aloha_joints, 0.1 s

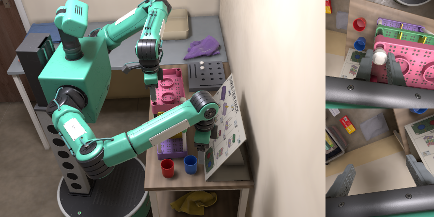R joints 114 52 -96 80 -78 105 -147, 636 -396 339, -1 0 -100, 6 100 0, 88. L joints 125 -5 -89 82 125 -92 100, 427 -175 392, 0 0 -100, -19 98 0, 23. Torso joints 567. Base. Camera 677 -1195 1269, -15 72 -67, 99 15 -7
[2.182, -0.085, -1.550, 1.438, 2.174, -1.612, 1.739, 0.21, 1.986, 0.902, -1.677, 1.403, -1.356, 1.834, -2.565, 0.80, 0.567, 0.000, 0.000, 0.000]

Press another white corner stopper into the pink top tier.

[2.182, -0.081, -1.550, 1.441, 2.173, -1.612, 1.738, 0.00, 1.986, 0.902, -1.677, 1.403, -1.356, 1.834, -2.565, 0.80, 0.567, 0.000, 0.000, 0.000]
